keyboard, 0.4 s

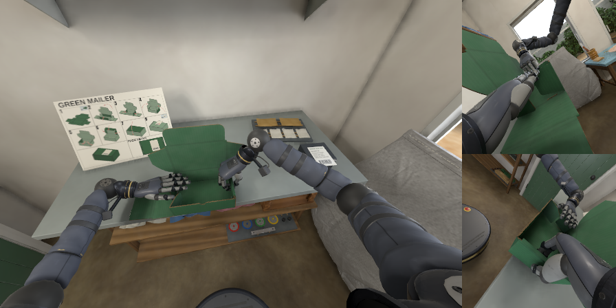R -1 544 375, 5 100 3, -97 5 -25, 4, tips 17 36 123, 23 55 124, 6 53 122, -10 43 56, -22 42 51. L -229 585 342, 60 80 5, -79 60 -15, 30, tips 55 -104 74, 26 -144 97, 4 -153 102, -18 -145 98, -41 -124 84. Base. Camera 1427, 0 70 71, 100 0 0

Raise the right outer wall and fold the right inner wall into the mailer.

R> f3 x3 thumb -1 -5 2 index 1 1 1 middle 0 2 1
